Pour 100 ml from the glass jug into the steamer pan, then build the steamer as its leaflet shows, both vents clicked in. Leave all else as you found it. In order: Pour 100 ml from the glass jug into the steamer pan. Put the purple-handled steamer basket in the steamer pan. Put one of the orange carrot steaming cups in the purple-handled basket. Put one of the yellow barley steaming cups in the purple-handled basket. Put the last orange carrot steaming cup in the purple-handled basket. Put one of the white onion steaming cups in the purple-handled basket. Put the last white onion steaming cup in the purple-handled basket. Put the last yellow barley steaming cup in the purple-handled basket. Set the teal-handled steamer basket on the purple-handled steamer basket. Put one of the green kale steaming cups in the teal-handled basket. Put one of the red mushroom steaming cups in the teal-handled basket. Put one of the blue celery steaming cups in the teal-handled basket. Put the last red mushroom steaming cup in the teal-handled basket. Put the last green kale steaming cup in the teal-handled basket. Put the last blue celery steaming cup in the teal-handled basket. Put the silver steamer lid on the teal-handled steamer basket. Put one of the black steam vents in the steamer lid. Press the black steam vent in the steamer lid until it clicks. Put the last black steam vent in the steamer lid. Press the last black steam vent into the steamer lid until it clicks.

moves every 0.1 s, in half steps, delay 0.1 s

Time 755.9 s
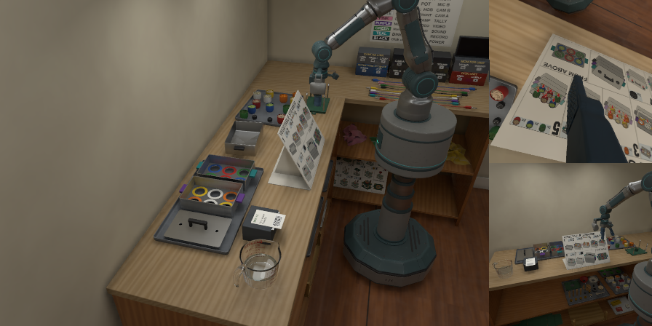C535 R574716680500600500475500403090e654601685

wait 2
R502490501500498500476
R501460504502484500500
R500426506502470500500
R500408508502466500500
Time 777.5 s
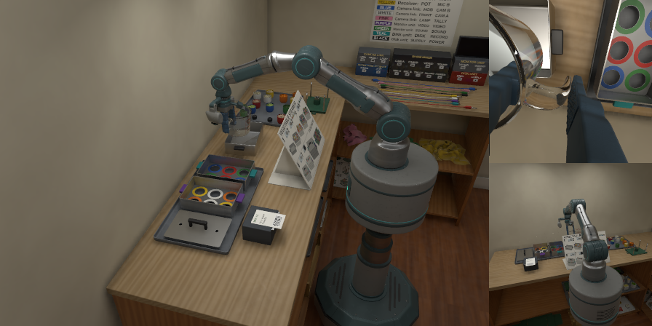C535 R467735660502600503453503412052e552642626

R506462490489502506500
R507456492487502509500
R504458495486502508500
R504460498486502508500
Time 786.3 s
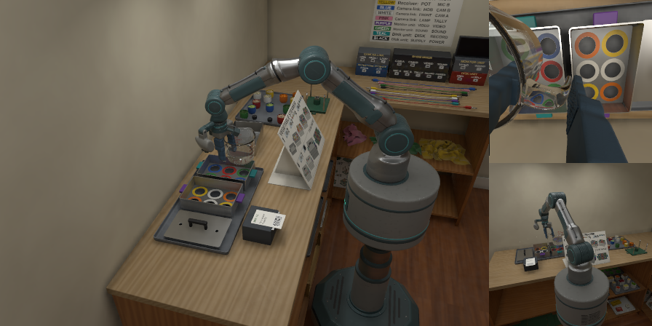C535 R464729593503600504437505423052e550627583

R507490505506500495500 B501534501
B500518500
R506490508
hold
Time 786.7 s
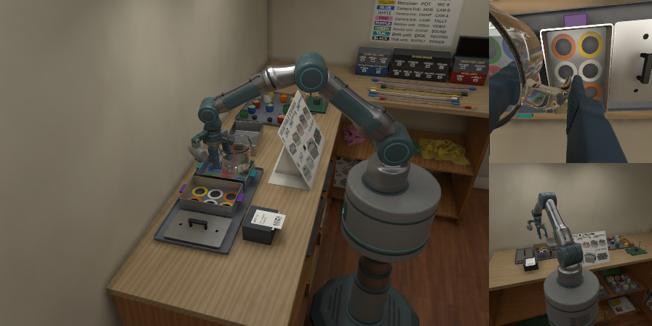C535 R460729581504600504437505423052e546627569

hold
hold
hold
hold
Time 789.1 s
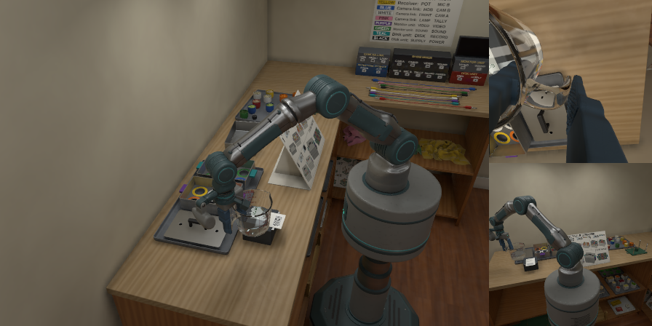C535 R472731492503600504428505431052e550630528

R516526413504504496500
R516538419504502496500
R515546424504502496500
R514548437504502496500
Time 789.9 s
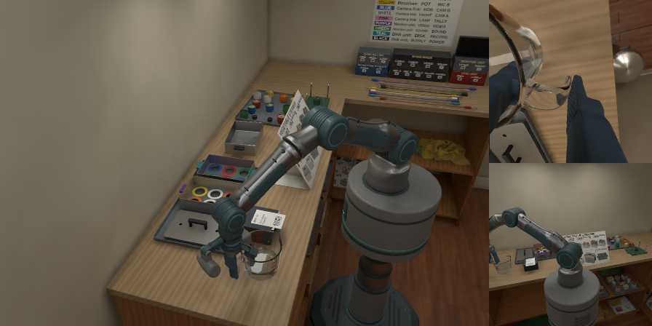C535 R475747464502600503424503435052e548646511

hold
R504496504
R504516504
R504538504
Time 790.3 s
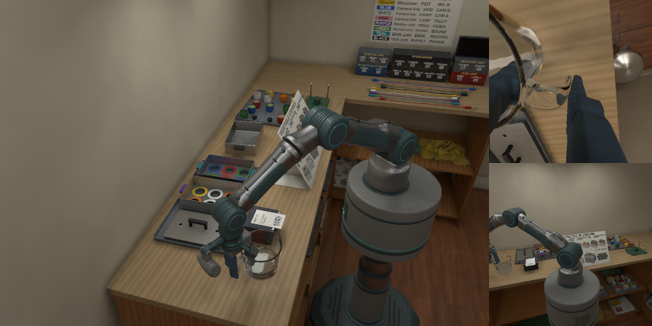C535 R475748464502600503425503434052e547646511

R507540504
R507526504
R507510504
R504506504
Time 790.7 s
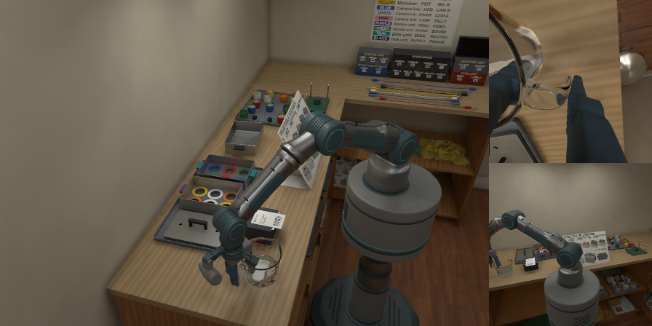C535 R475757464502600502425503434052e546650510

R504504504
R504502504
hold
R507500504504500496500
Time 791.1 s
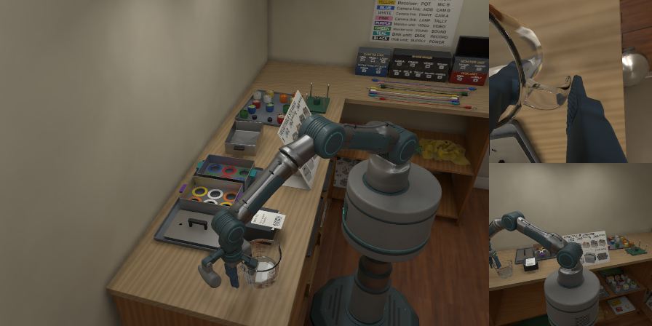C535 R475759464504600503425505434052e545652509

hold
hold
R501490501505500494500
hold
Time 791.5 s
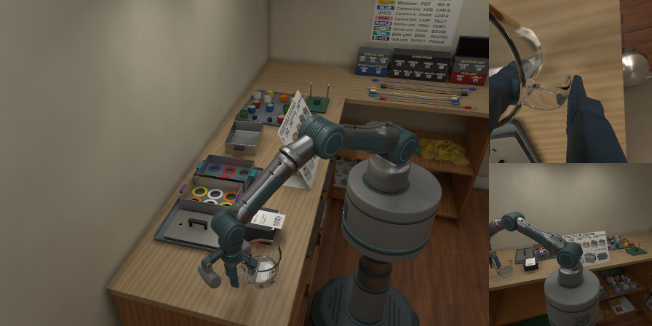C535 R475759464504600504425505434052e545653509

hold
R507488504
hold
hold
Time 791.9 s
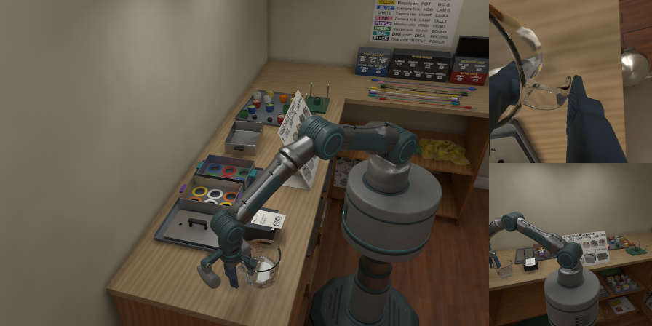C535 R475759464504600503425505434052e545653509

hold
R505498504500500500514
hold
hold
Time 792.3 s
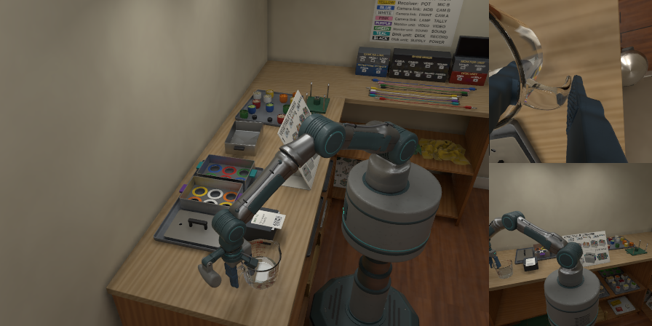C535 R475758464502600502425503434052e545652509

hold
hold
R504496501500500500500
R504496501499500502500
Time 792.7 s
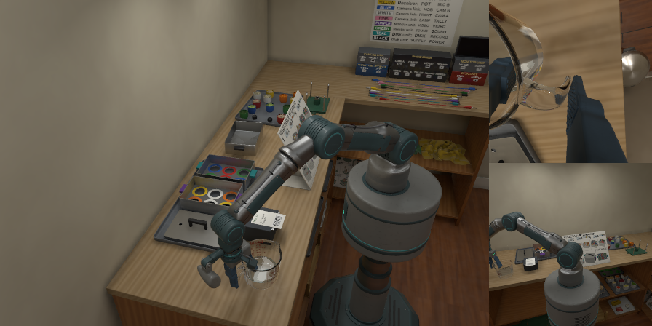C535 R475759464504600503425505434066e545653509

R503482500
R503462500
R503442500
R503432503
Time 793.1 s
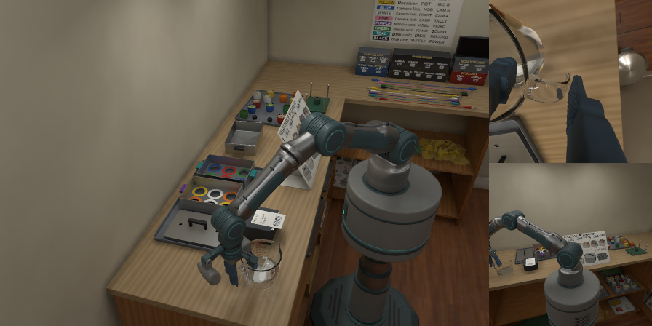C535 R475754464503600503425504434066e545651509

R499438510500492500500
R496452520500478500460
R491472527500468500460
R490488530500464500460
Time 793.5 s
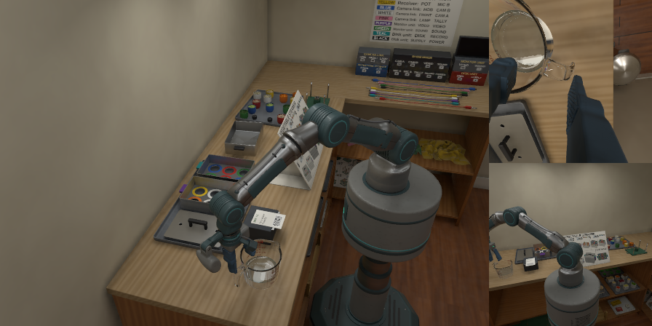C535 R474743466502600503432504427067e548645512

R489496533500462500500
R489498533498462501470
R490498532498462501500
R490498532500462500500
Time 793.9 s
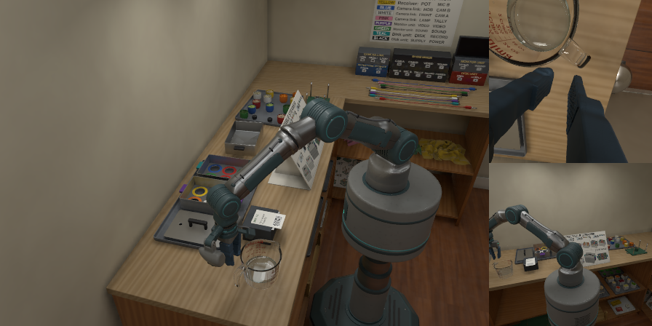C535 R471742473501600503455503411023e547643515

R489498534500462500500
R491498533500464500500
R492498531500464500500
R491498533500462500500
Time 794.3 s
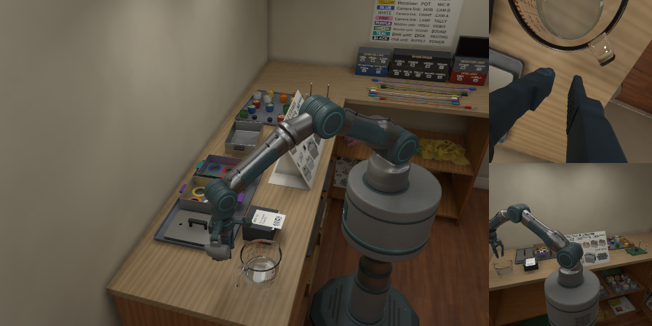C535 R468743480500600503482503402022e546641519

R488498532498462500500
R490498533498462500500
R490498532500462500500
R489496531500462500500
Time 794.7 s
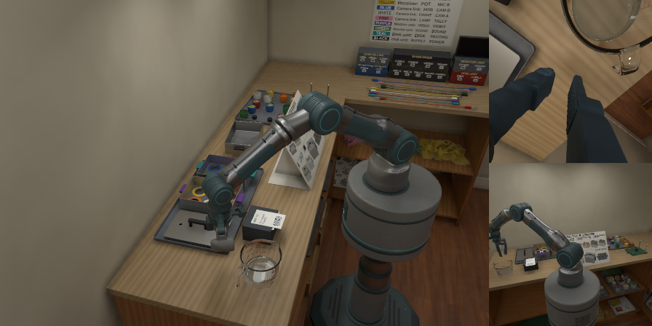C535 R466743486500600502511502401022e545640522

R489498531500462500500
R490498533500462500500
R490498532500462500500
R490498532498462499500
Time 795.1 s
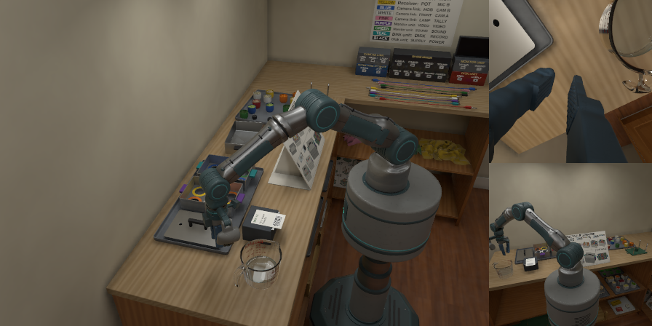C535 R463743493499600502539502408022e543640526

R491498533498462499500
R490498534500462500500
R491498532500464500500
R490498533500464500500
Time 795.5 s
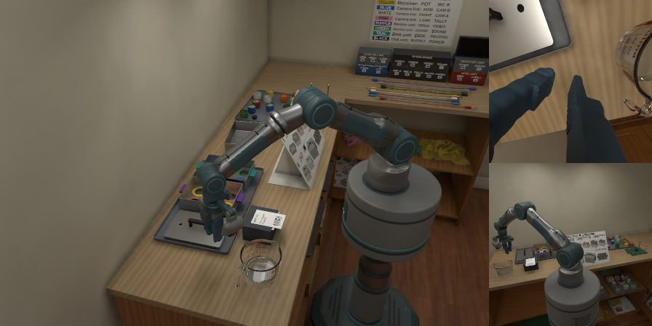C535 R460743500499600501564501423022e542640529

R490498532500462500500
R490498532500462500500
R490500532500462500500
R491498531500462500500
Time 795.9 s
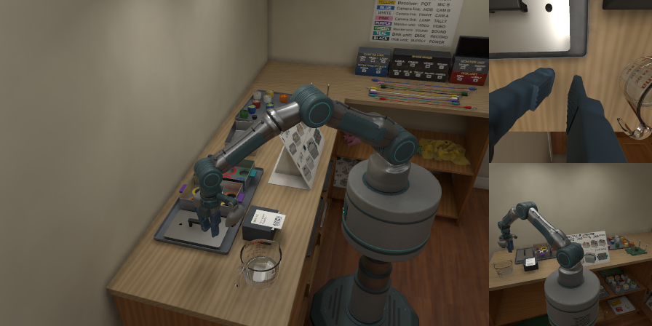C535 R457744506499600501583501444022e541640533

R489498532500462500500
R490498532500462500500
R489498531500462500500
R490496531500462500500
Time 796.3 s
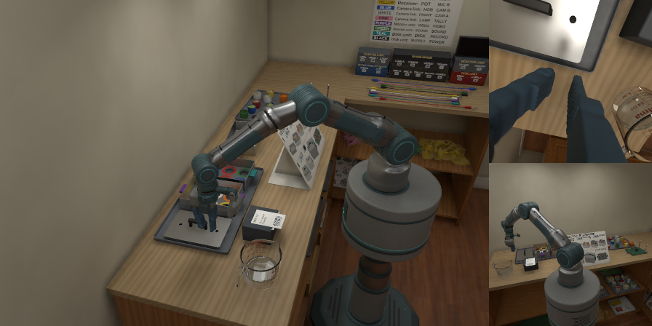C535 R455744513500600500595501470022e539641536

R490498534500462500500
R490500532500462500500
R490498531500464500500
R491498532500464500500
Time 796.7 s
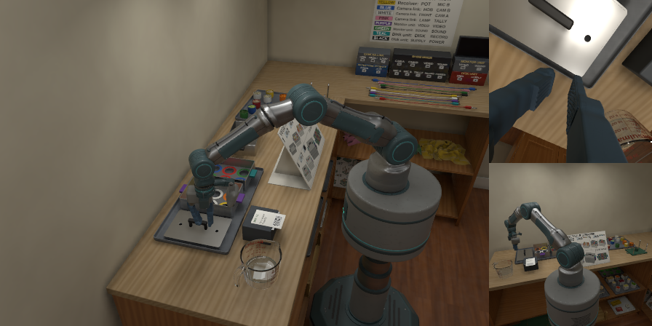C535 R452745520500600500600500498022e537642539

R491498532500462500500
R491498533500462500500
R490498533500462500500
R490498533500462500500
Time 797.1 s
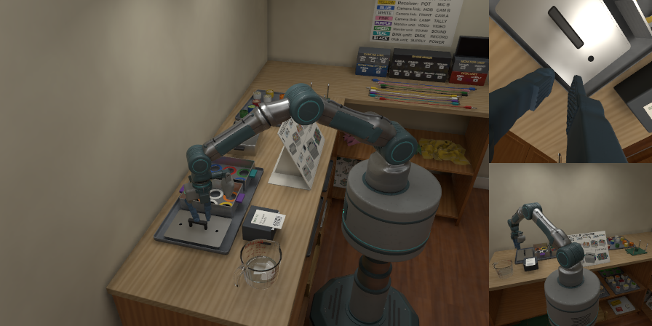C535 R449745527500600500596500526022e536643543

R490498532500462500500
R489498532500462500500
R489500530502462501500
R491498532502462501500
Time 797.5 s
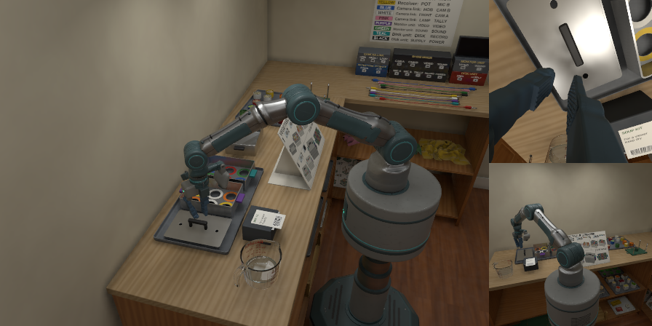C535 R446745533500600500585500553022e534645546

R490498532500464500500
R491498534500464500500
R490498532500462500500
R489498532501462499500
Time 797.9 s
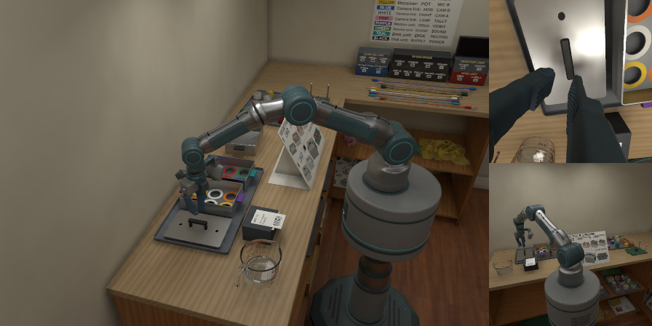C535 R443745540500600500567499575022e532647549

R491500533502462499500
R490498531501462502500
R491496531501464502500
R492498529500468500500
